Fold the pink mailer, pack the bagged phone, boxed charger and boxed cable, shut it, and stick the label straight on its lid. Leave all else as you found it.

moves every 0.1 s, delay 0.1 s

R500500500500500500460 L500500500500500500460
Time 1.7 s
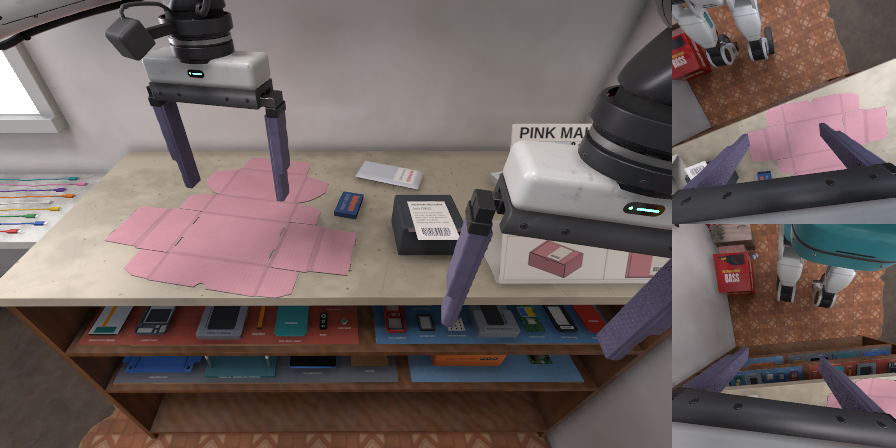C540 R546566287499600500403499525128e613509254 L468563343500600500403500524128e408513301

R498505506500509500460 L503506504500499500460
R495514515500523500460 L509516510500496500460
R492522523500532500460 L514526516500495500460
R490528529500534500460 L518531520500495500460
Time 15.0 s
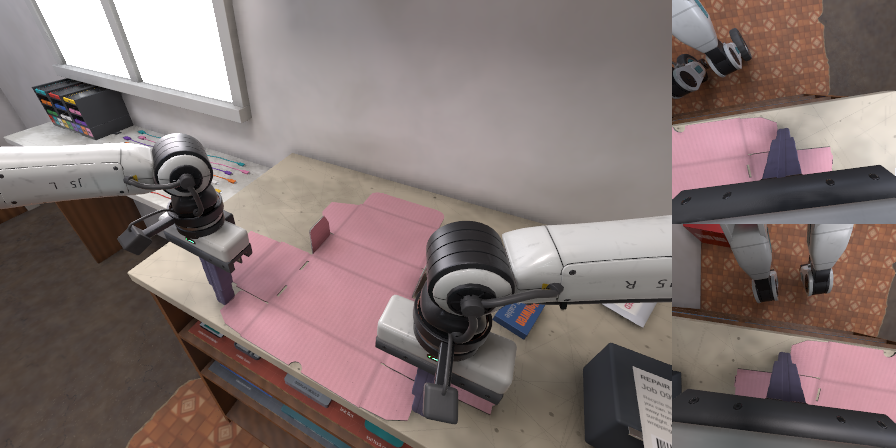C540 R531615289503600498414504550000e598525271 L455614334497600502414497550000e393534295

R494485504 L507486496
R491481506 L509483495
R488480507 L511481493
R485480509 L515481491
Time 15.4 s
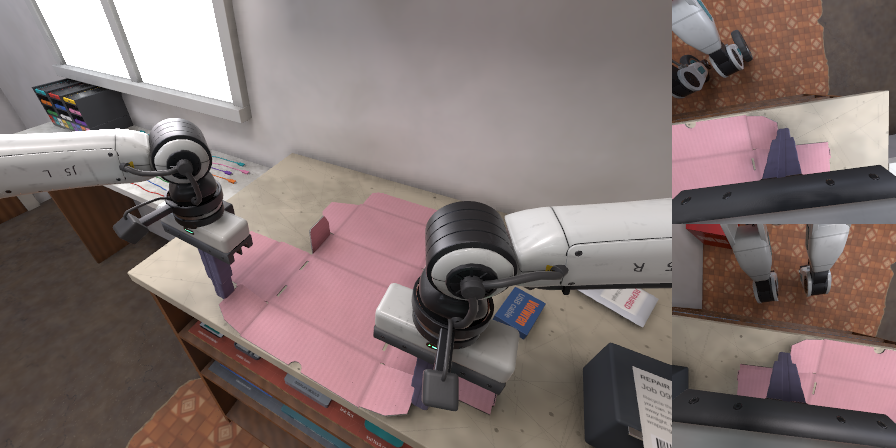C540 R530608290503600498414504550000e597522272 L456608333497600502414497550000e393532295

R482482511 L518483490
R479487512502500502500 L521487488499500498500
R477492513503500503500 L523492487498500497500
R475497514504500506500 L523497487497500494500
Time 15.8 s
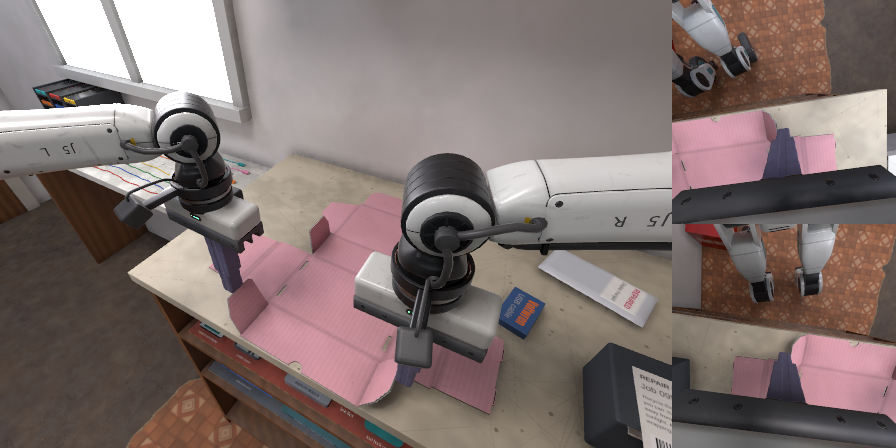C540 R522600295502600499414502551000e591519274 L464601329499600501414498551000e397529298

R475503514504500508500 L523501487496500492500
R477510513505500509500 L523507488495500491500
R480516511505500510500 L522512488494500490500
R484520508505500510500 L517516491494500491500e497509499
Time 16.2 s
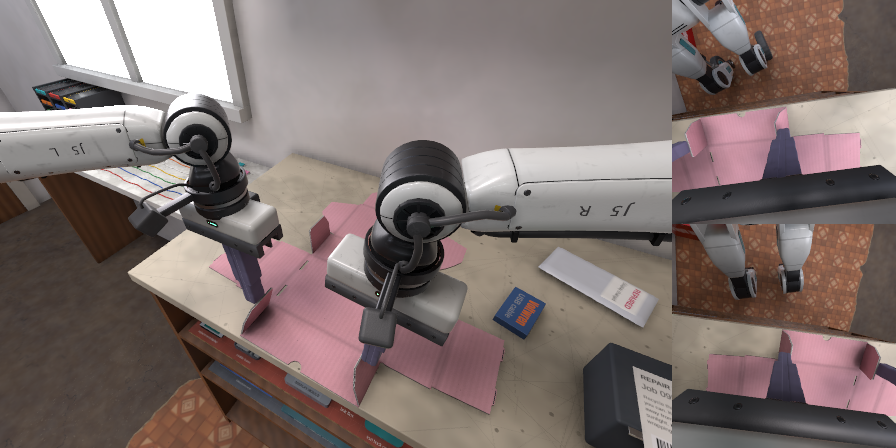C540 R512602300490599506414489550000e590524276 L474602323510599494414511550000e397532299

R487520507505500508500 L512519493495500492500e496509498
R490519505504500506500 L509520495497500494500e498510499
R493517504 L506518496e499508500
R497511502 L503512498500500499500
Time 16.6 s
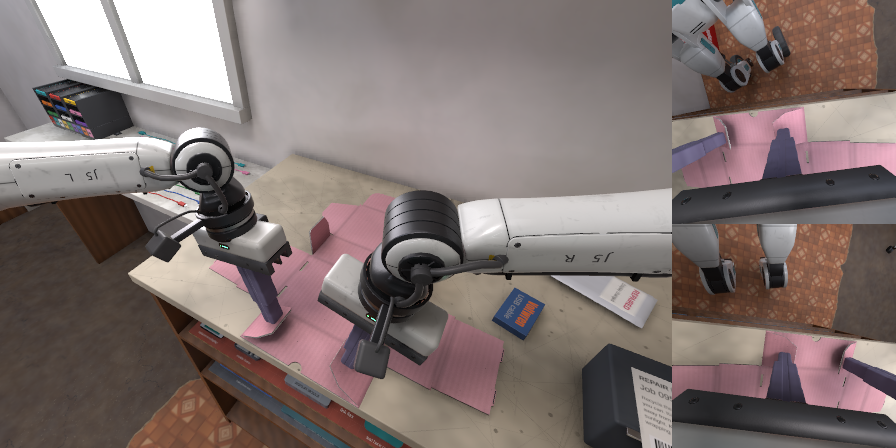C540 R507610303480597512416477549000e591530276 L479611320520597488416523549000e397536298

R499507501 L501506499
R500504500500500501500 L500503500
R501499500 L500500500
R501487500 L500487500
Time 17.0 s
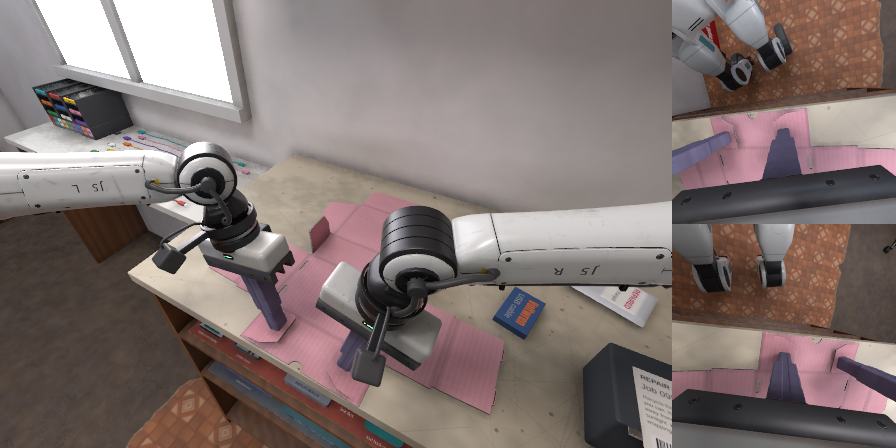C540 R506613304479597512417475549000e591531276 L480613319521597488416524549000e397537298

R500474499e499481498 L501473502500500500540
R497475491500500499500e497482499 L509470509501500501540
R495482481499499498500e495487500 L519476518502500504540
R496486473498500498500 L532482526503500508540
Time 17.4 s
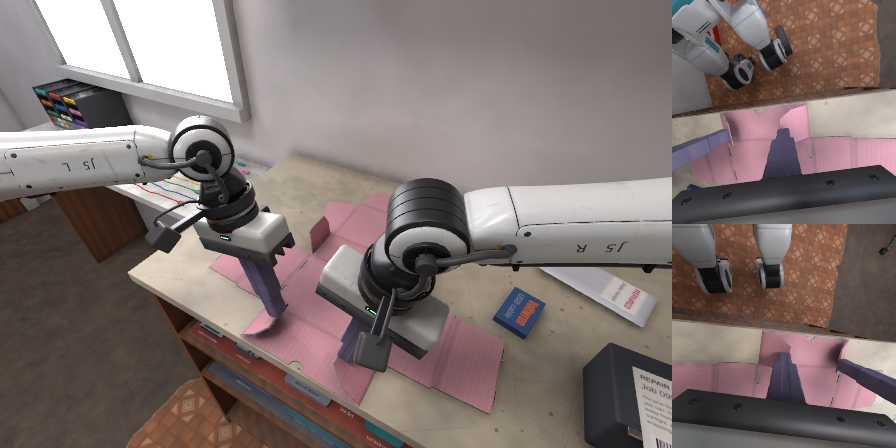C540 R506604301480597512416476549000e591524275 L482603322519598489416522549000e402532302

R498487468498500498500 L539491530506500511540
R506498468497500498500 L535512527507500512540
R511510473498500498500 L526532520507500511540
R508517484498500498500 L515536511505500506540e528508507
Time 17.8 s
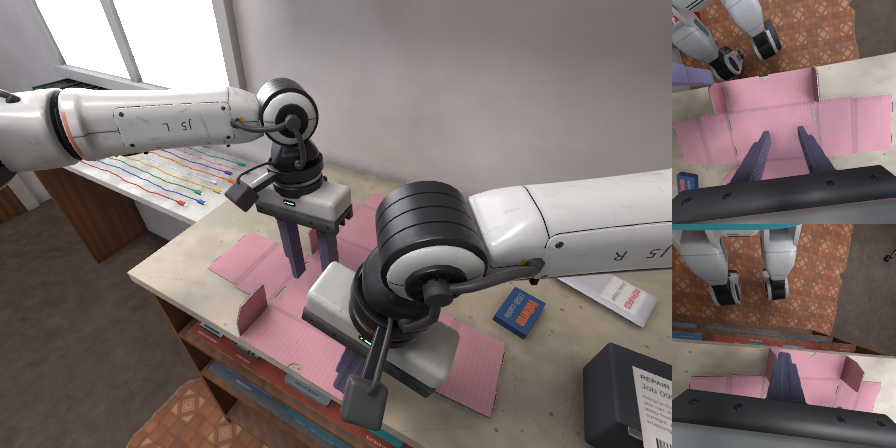C540 R506601288483598509416480550000e592522274 L497603334503600497414504550070e427531311

R503517494 L505530503502500501540
R500510499 L499521501501500500528
L499514500
R500500500 L500510500
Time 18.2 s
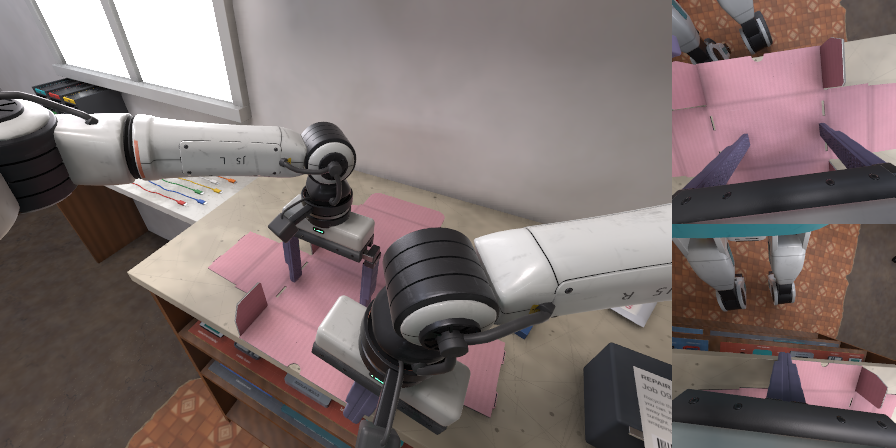C540 R508606285484598508415482550000e592524275 L500614335500600500414500551128e430533312

L500511500
L499512500
hold
hold
hold
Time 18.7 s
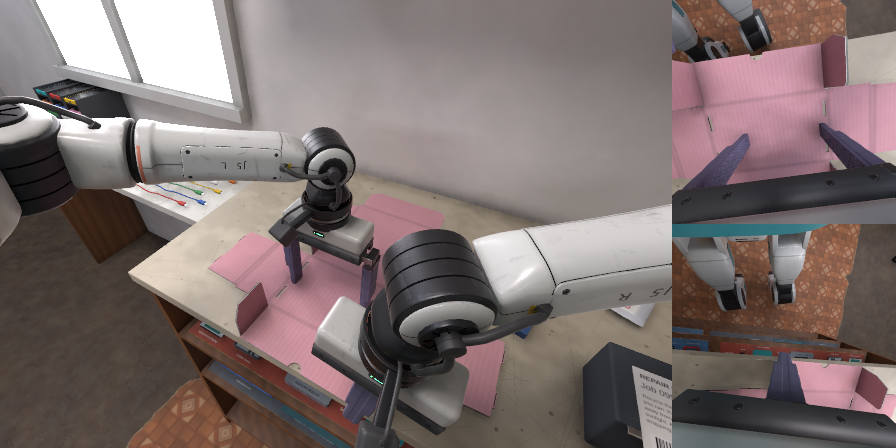C540 R508606285484598508415482550000e591524275 L500614336500600500414500551128e430534312

hold
R500500502
hold
R500501502
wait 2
R500503500 L500515500
R500505500 L500517500
R501504504
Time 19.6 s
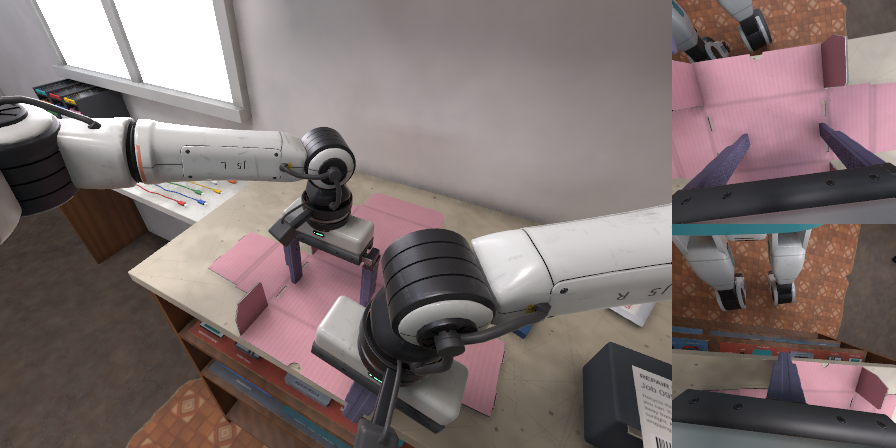C540 R508607285484598508415482550000e591525276 L500614336500600500414500551128e430534312

R504502509
R505501510
R505500509
R505496510
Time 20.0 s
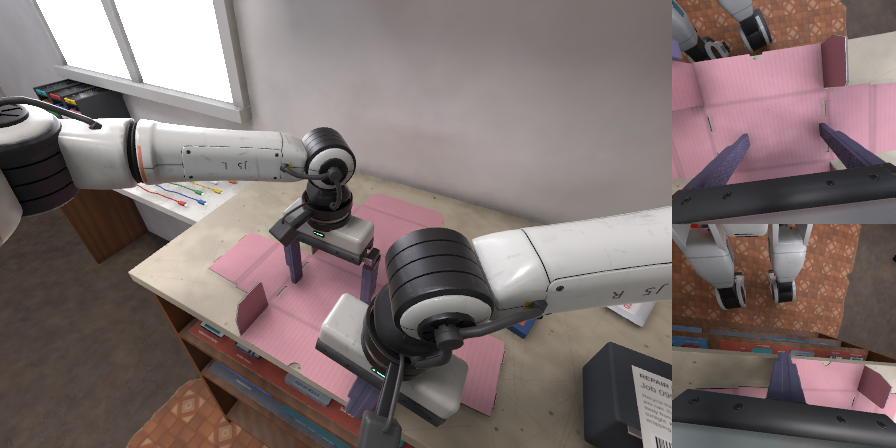C540 R509608287484598507415482550000e593525275 L500614336500600500414500551128e430534312

R506491511
R507488514500501499500
R508486517
R509486520500500498500
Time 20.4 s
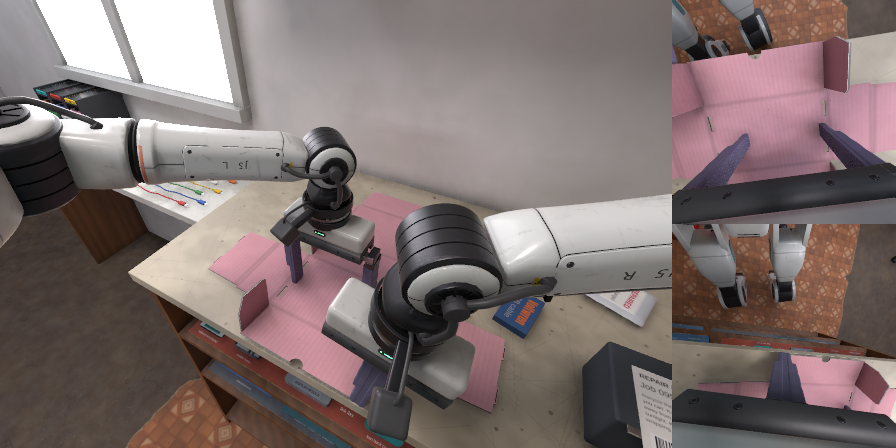C540 R511603290484599506415483550000e594523274 L500614336500600501413500550127e430534313

R511488523500500498500
R512491526499500498500
R513495528499500499500e503496498
R513500527499500500500
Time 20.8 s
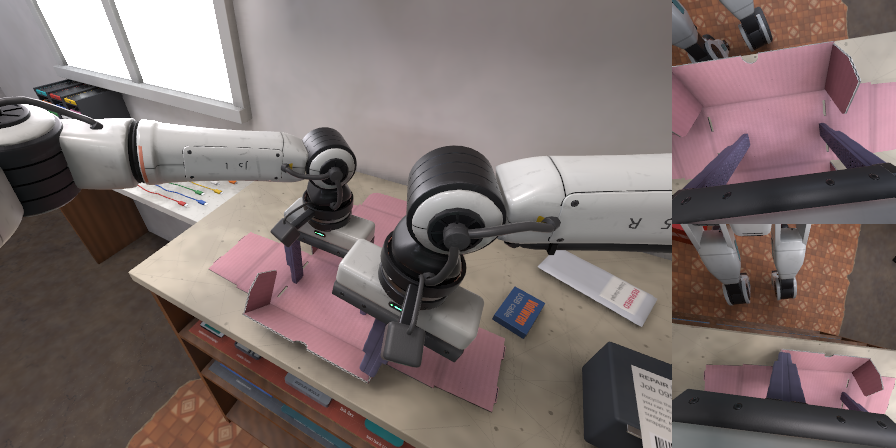C540 R514597298486599503414486550000e595521273 L500614337500600501413500550127e430534313

R514504525499500501500
R512508522498500501500
R511511518498500501500
R507512510498500500500
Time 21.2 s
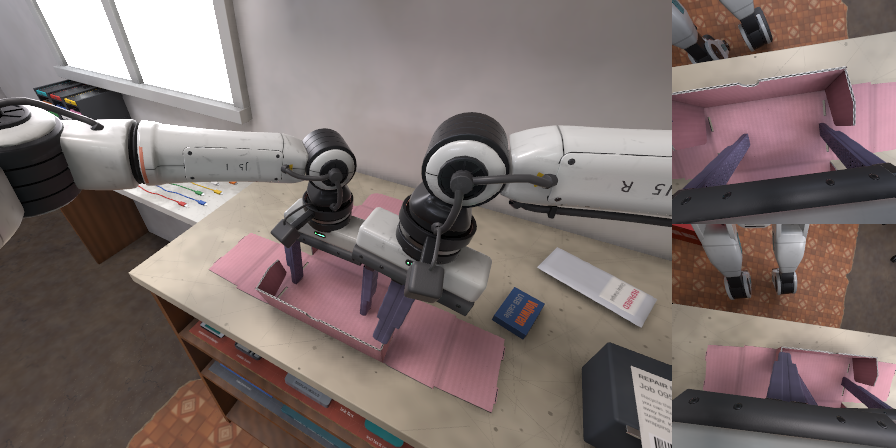C540 R519597307484599501415485550000e597524273 L500615336500600501413500550127e430534313

R504509503498500500500
R503496499
R505482500500500499500
R513477515
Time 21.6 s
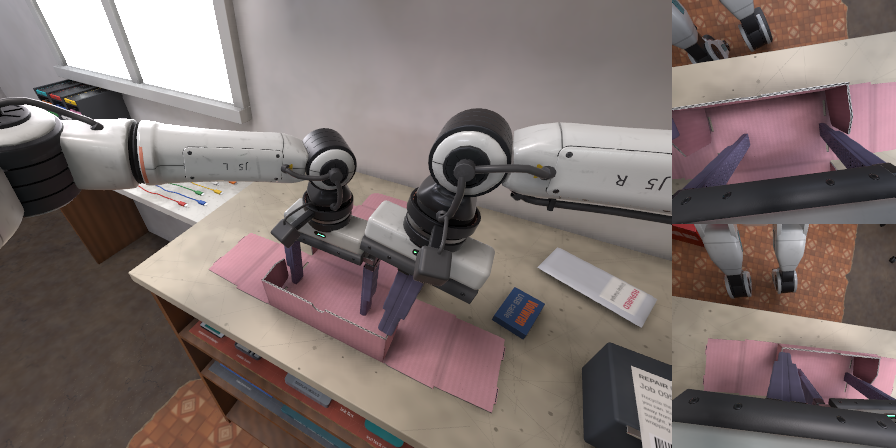C540 R521595308483599500415486550000e597522272 L500615336500600501413500550127e430534312

R522482530501500500500
R527494540502501500500
R529503544
R529507546502500499500
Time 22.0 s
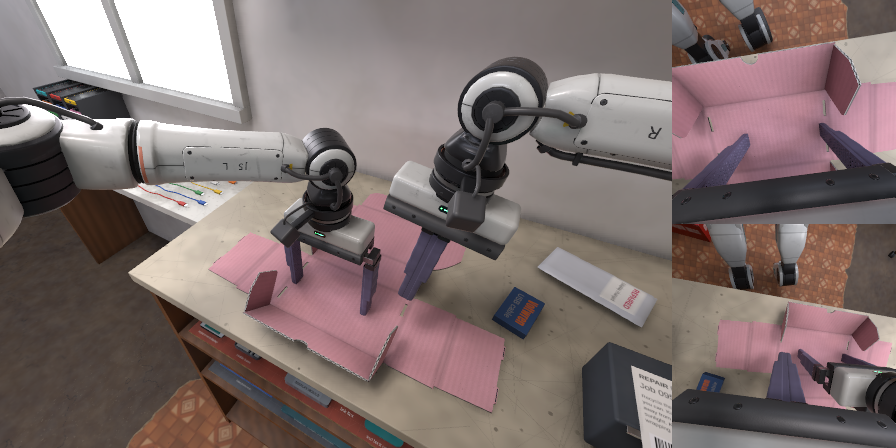C540 R531589321484599503415485550000e598523272 L500615336500600501413500550127e430534312

R528509547
R525512547503500500500
R522515547503501500500
R517524543503501499500
